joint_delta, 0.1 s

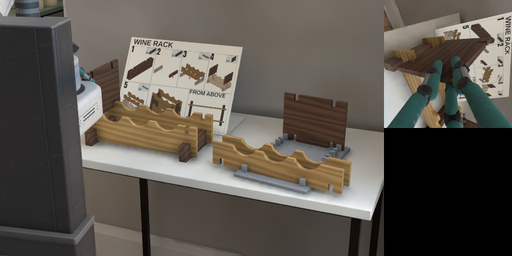R joints -103 102 44 138 31 -67 78, 512 111 212, 80 -16 -58, 59 40 70, 20. Torso joints 856. Base. Camera -1254 -669 786, 90 23 -36, 24 -97 -1

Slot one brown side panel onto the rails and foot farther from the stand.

R494505516494505484509481 B500500500
